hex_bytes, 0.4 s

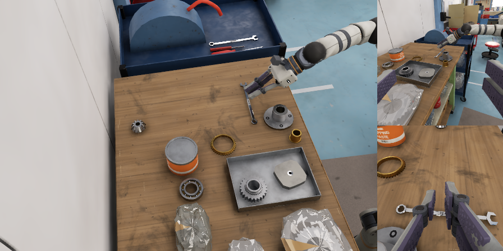R 163 921 837, -81 55 -17, -21 -1 98, 14. L 484 758 310, -51 12 85, 86 4 51, 120. Camera 1840, -5 79 61, 100 6 0

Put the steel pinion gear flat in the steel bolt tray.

7EB805822B7948D4D5D10800800800800800800000
